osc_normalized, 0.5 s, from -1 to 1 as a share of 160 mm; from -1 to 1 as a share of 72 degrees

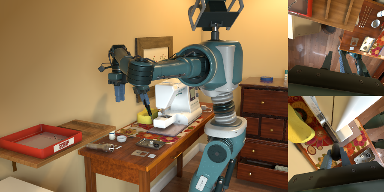R 512 -192 948, -27 -18 -95, -91 36 19, 25. L 358 328 1095, 1 0 -100, 1 -100 0, 24. Base. Camera -365 1397 1382, 48 -85 -21, -87 -49 -2

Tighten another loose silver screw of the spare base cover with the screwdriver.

[0.014, 0.002, -0.005, 0.222, 0.146, 0.780, 1.00, 0.000, 0.000, 0.000, 0.000, 0.000, 0.000, 0.55, 0.000, 0.000, 0.000]
